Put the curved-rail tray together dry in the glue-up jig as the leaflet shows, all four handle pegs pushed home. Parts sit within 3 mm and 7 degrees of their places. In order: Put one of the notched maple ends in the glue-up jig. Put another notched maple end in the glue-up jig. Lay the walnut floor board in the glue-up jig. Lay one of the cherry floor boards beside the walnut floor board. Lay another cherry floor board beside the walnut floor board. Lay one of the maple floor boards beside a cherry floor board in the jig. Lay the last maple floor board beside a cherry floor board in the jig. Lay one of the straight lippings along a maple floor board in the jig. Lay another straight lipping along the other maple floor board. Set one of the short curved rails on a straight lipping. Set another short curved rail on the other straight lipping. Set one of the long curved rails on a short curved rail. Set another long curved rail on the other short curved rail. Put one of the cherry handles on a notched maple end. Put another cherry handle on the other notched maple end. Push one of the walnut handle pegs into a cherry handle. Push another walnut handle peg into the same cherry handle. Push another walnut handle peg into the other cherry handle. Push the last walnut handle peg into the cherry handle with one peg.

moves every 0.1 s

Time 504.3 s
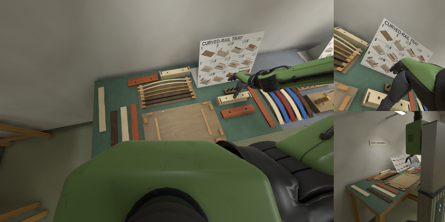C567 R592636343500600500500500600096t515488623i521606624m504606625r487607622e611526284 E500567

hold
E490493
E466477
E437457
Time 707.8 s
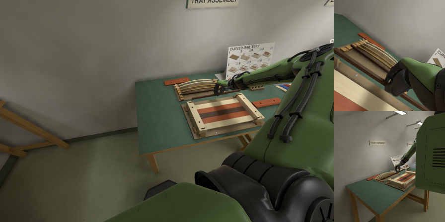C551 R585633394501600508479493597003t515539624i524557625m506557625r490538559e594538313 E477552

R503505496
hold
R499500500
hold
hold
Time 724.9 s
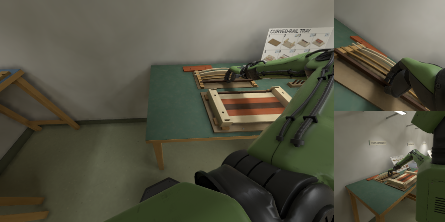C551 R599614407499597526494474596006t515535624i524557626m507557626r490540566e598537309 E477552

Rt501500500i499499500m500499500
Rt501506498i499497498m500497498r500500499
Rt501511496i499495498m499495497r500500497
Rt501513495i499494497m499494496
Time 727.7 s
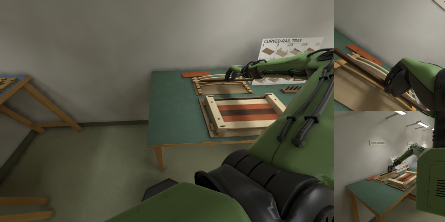C551 R599613407498596527494473596003t515537624i523555625m506555625r490538559e598537309 E477552

R499477498e500478500
R500481498e499479501
R499489499e499485501
hold
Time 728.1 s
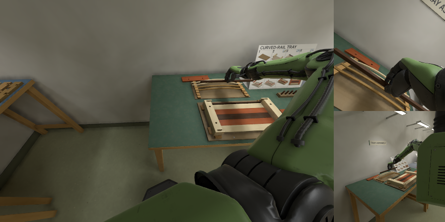C551 R599614407499597526494474596003t515537624i523555625m506555625r490538559e598537309 E477551

hold
hold
hold
hold
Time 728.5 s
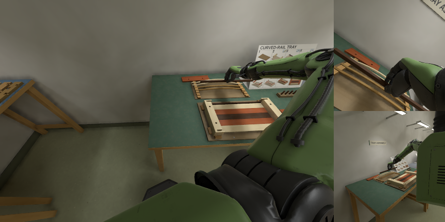C551 R599614407499597526494474596003t515537624i523555625m506555625r490538559e598537309 E477552

B498500496
B491500485
R501499499 B481501468
R504498496 B471501452
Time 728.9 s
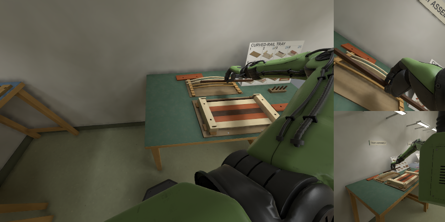C552 R600615407499597526494474597003t515537624i523555625m506555625r490538559e596536311 E477551

R505498495501501501500 B464502441
R502498496 B460502434
B458503432
B459502434
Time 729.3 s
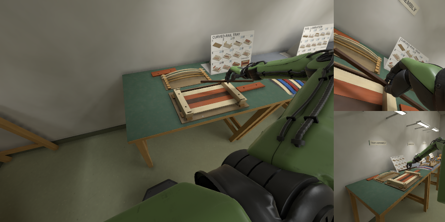C551 R600615407499596526495474596003t515537624i523555625m506555625r490538559e595537313 E477552

B463502440
B470502450
B478501464
R497500503 B488500482
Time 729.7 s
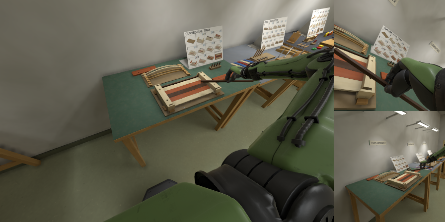C551 R600614407498596527495473596003t515537624i523555625m506555625r490538559e597537311 E477552

hold
R496501503499500499500
hold
hold
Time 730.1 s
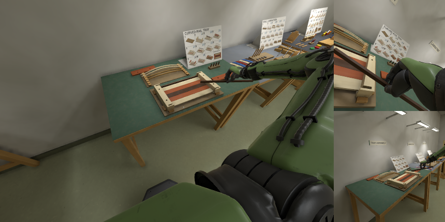C551 R599615407499597526495474596003t515537624i523555625m506555625r490538559e598537309 E477552

hold
hold
hold
R484500500499497500500
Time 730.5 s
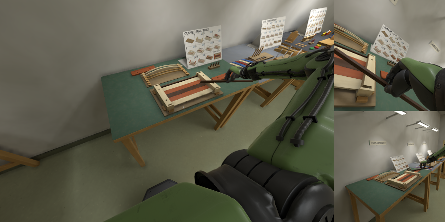C551 R599615407499597526495474596003t515537624i523555625m506555625r490538559e598537309 E477552

R468501499498494499500
R456502496498491498500
R449504493497490498500
R448505489496489499500
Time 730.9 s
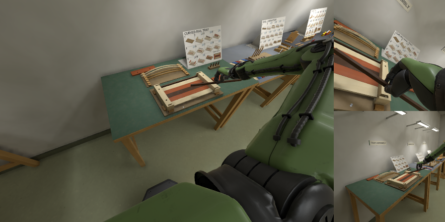C551 R579616405498598522481478596003t515537624i523555625m506555625r490538559e594533312 E477552

R449506486496489498500
R450506483496489498500
R451506480496489498500
R452507476496489498500
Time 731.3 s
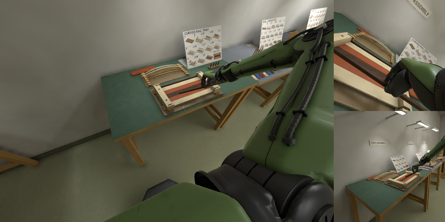C551 R558619397498599516465485592003t515537624i523555625m506555625r490538559e587527316 E477552

R456507474496490498500
R468505479497492499500
R480503486498495499500
R491501493
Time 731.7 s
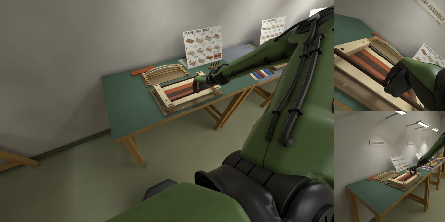C551 R546621389499599512456489589003t515537624i523555625m506555625r490538559e582523318 E477552

R498500498499499501500
hold
hold
R500499500
R500498501
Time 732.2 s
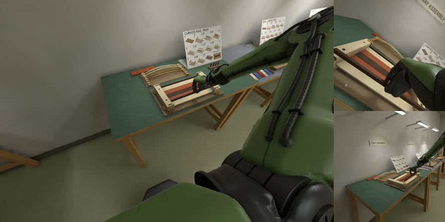C551 R546621389499599511455489589003t515537624i523555625m506555625r490538559e582523318 E477552

R500497501
hold
hold
R500499500
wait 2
R500500500500500500500
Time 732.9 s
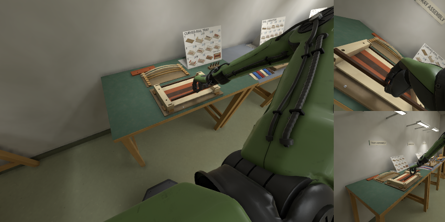C551 R546621389498599511455489589003t515537624i523555625m506555625r490538559e582523318 E477552

R500505500e500505500
R500512500e500512500
R500516500e500517500
R500514500e500514500
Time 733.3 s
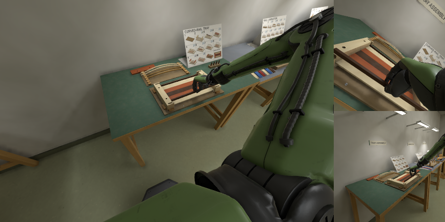C551 R546621389498599511455489589003t515537624i523555625m506555625r490538559e582523318 E477552

R499507500e500507500
hold
hold
hold
